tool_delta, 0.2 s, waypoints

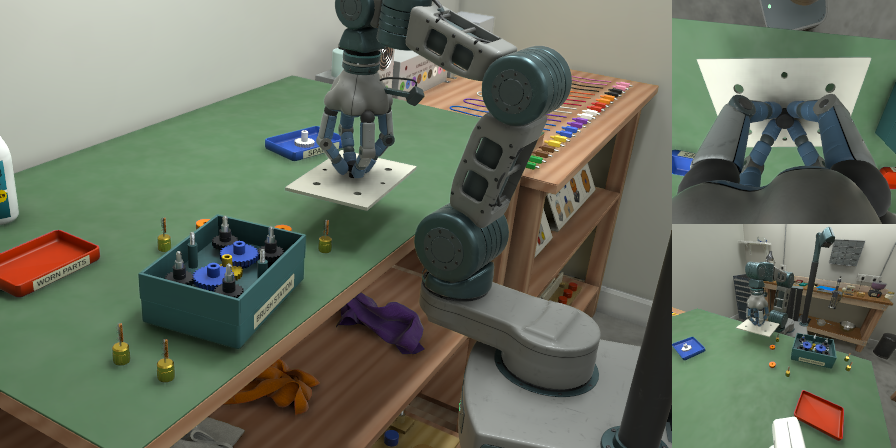R 55 488 1234, 0 100 0, -95 0 -30, 18, tips 0 -18 157, 19 0 157, 0 19 157, -18 0 157. Base. Camera 1653, 2 44 90, 100 -5 0

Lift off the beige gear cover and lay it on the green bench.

R486484534500499502485t500519489i471500483m500471482r530500481
